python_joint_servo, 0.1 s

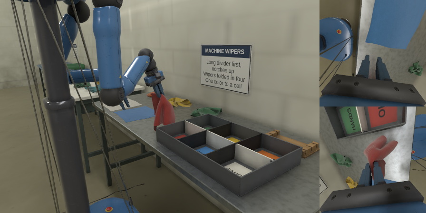R joints -32 -11 131 -10 -103 -62, 378 -79 214, 34 0 -94, -94 1 -34, 12. L joints -29 -38 129 -10 -74 -60, 268 153 113, 35 -1 -94, 94 -1 35, 22. Torso joints 816. Base. Camera -264 -1117 512, 50 82 -29, 85 -53 -5
right.servo_j([-0.551, -0.190, 2.288, -0.182, -1.795, -1.080])
right.gripper.move(0.012)
left.servo_j([-0.507, -0.656, 2.258, -0.170, -1.291, -1.049])
left.gripper.move(0.022)
torso.move(0.816)
base.move(0.000, 0.000, 0.000)

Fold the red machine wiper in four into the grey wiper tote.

right.gripper.move(0.009)
